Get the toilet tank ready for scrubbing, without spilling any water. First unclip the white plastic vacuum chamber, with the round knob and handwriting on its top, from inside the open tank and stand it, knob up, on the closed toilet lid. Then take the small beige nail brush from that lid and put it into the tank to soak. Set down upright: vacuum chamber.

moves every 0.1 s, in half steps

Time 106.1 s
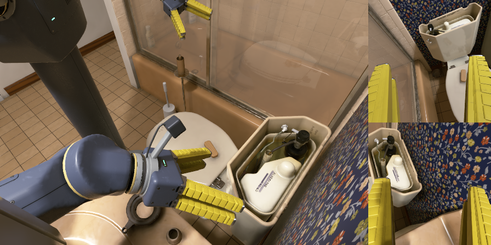C550 R507605295585551512531470410110e392549237 L504612458563543436424521439110e428564570

R500500500500500500462
R508500506500504503500
R519500515504510508500
R529500528505518513500
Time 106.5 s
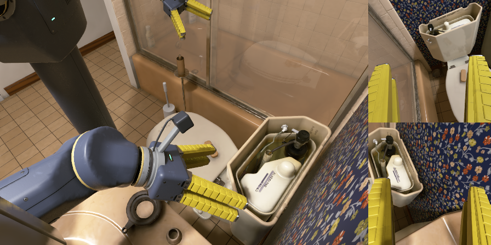C550 R510605297583555508527473407108e394555237 L504612458563543436424521439110e428564570

R539502539506524519500
R544504548507526522500
R546506549508528523500
R548508550508528523500
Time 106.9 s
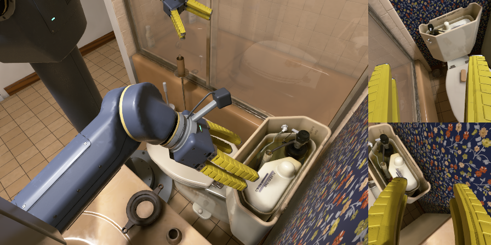C550 R519606308574568497512483402073e414578246 L504612458563543436424521439110e428564570

R549510552507530522500
R551516553506532519500
R551524553506532519500
R553532554507532517500
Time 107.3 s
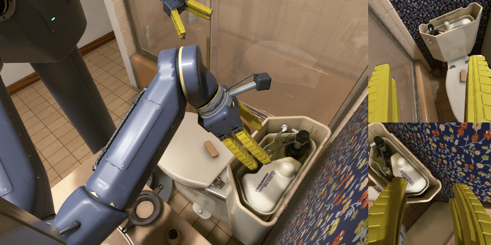C550 R530610320560578486491489401072e440590263 L504612458563543436424521439110e428564570

R556538556507532515500
R556548559508534510500e581538593
R558556560509534509500e571540598
R558562560507532507500
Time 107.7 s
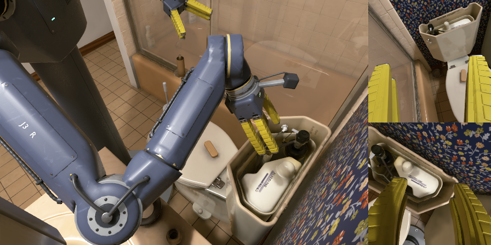C550 R543621333549584477467493406072e459598283 L504612458563543436424521439110e428564570

R555566558507530505500
R553570554508530503500
R552576551507528500500
R550582547507526497500
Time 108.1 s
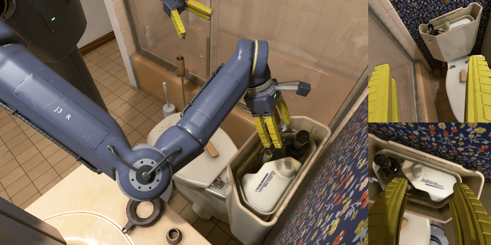C550 R555637345540587471447497415072e469604303 L504612458563543436424521439110e428564570

R547586538507524497500
R546590522506520499500
R543592505506518499500
R535582492504514498500
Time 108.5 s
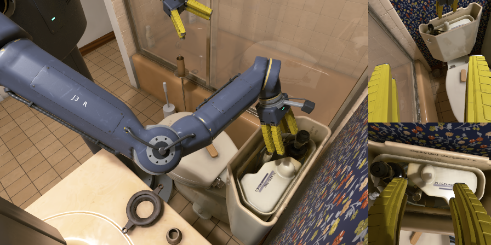C550 R565656350535588469434499425072e474606317 L504612458563543436424521439110e428564570

R526564484501508498500
R516540484501504498500
hold
hold
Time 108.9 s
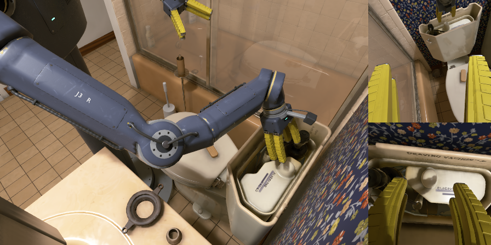C550 R568663348534588468432500427072e475606321 L504612458563543436424521439110e428564570

hold
hold
hold
R507520493
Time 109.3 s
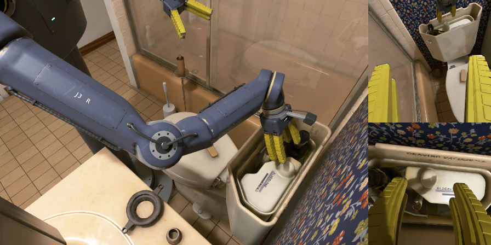C550 R568663348535588468432500427072e474606320 L504612458563543436424521439110e428564570

R514542488
R519560484
R523568482
R516566487
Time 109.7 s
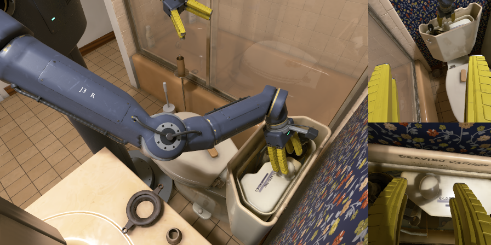C550 R572677344534588468432500427072e476605324 L504612458563543436424521439110e428564570

R509554491500500500460
R503546495500500500460
R503536500501500498460
R500520500500500500460
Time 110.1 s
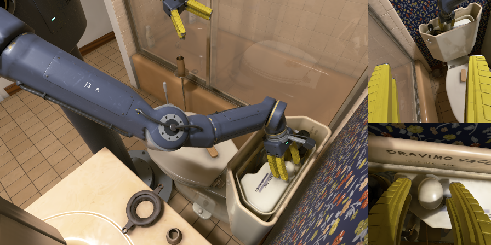C550 R573686343534588468432500427054e477605330 L504612458563543436424521439110e428564570

R499508502500500500460
R500500500500500500460
R500500500500498500464
hold
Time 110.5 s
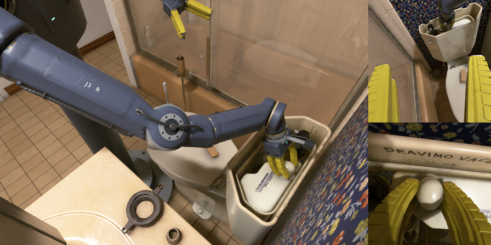C550 R573686343534588468432500427033e477606331 L504612458563543436424521439110e428564570

R502500501500500500500
hold
hold
R502492501
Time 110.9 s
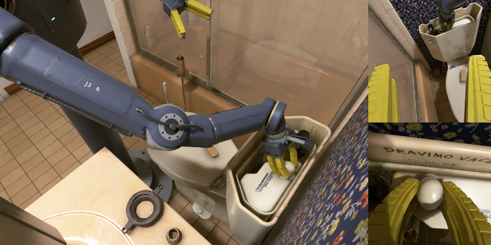C550 R573686343534588468432500427033e477606331 L504612458563543436424521439110e428564570

R502486501
R502478501
R502470501
R498468499
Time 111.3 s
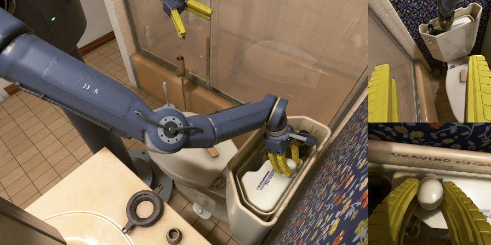C550 R573682343534588468432500427033e477605329 L504612458563543436424521439110e428564570

R498452499
R500430500
R502414501
R500404500
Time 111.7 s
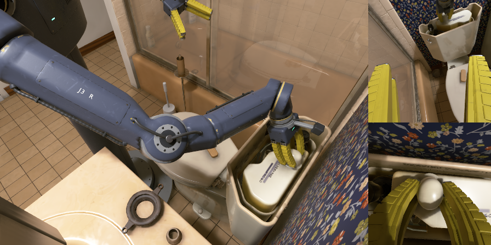C550 R573666343534588468432500427033e477604322 L504612458563543436424521439110e428564570

R500400500
R503398500
R503398500
R500398500
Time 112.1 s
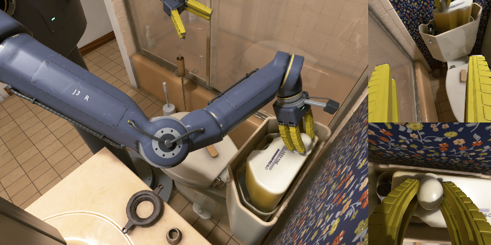C550 R573644343535588468432500427033e478600318 L504612458563543436424521439110e428564570

R500398500
R503400500e520466492
R503404500
R500416500
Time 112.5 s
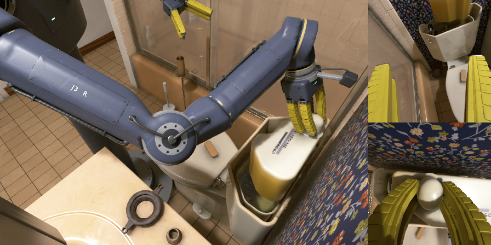C550 R573623343535588468432500427033e482593316 L504612458563543436424521439110e428564570

R500436500
R502466501
R502488501
hold
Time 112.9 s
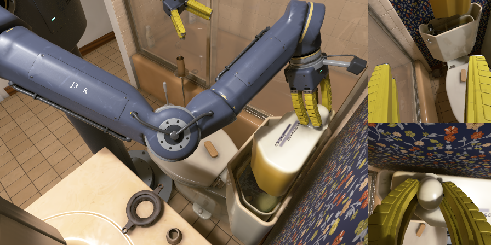C550 R573617343534588468432500427032e484591316 L504612458563543436424521439110e428564570

hold
hold
hold
hold
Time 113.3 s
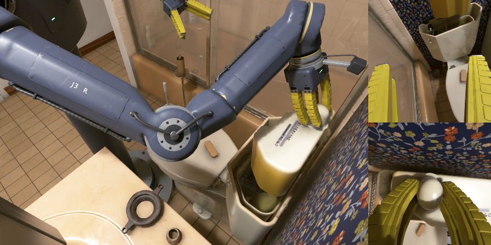C550 R573617343535588468432500427032e484591316 L504612458563543436424521439110e428564570

Re503492492
Re505476479
Re509464470
Re510458468
